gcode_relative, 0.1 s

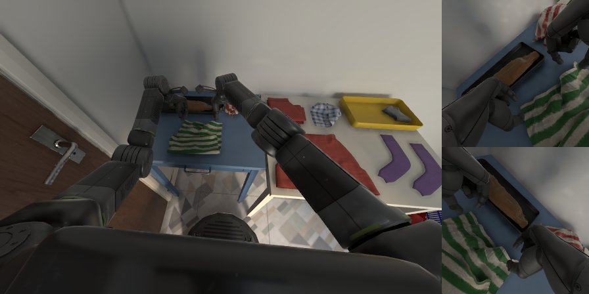R 616 85 823, -31 5 -95, 92 27 -28, 17, tips 15 24 124, 15 69 125, 7 43 74, -10 40 66, -21 39 60. L 616 247 817, -25 -10 -96, -96 16 23, 17, tips 15 -24 124, 15 -69 125, 6 -44 74, -10 -40 66, -21 -39 60. Base. Head 5 55. Camera 84 9 1373, 54 5 -84, 9 -100 0

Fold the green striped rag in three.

T1 G91 G1 X-0.1 Y0.0 Z-3.7
T2 G91 G1 X0.3 Y-0.9 Z-4.4
